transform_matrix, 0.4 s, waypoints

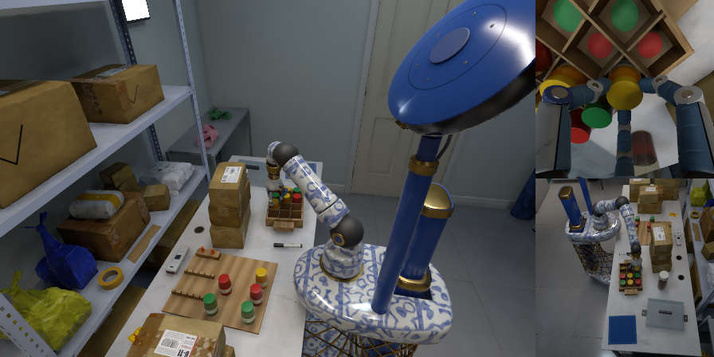R 396 -419 97, 0 0 -100, 94 34 0, 37, tips 0 -26 146, 23 13 146, -23 13 146. Base. Camera 145 749 1041, 20 -81 -56, -98 -21 -3
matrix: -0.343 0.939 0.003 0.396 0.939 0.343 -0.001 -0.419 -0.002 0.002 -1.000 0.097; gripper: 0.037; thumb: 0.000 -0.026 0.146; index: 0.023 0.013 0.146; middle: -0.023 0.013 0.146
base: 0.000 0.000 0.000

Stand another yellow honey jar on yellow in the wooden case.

matrix: -0.343 0.939 0.004 0.397 0.939 0.343 -0.002 -0.418 -0.004 0.003 -1.000 0.090; gripper: 0.024
